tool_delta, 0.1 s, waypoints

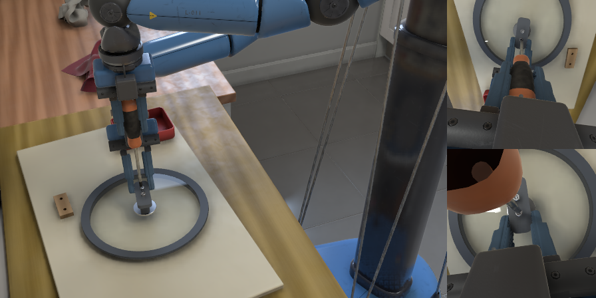R -169 737 822, 14 81 -57, -97 0 -24, 26. L -167 580 805, 1 100 0, -98 0 -21, 29. Base. Camera 801, -1 62 78, 100 1 0

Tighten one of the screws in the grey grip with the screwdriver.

R500500500500500501474 L500500500500500501491 B500500500
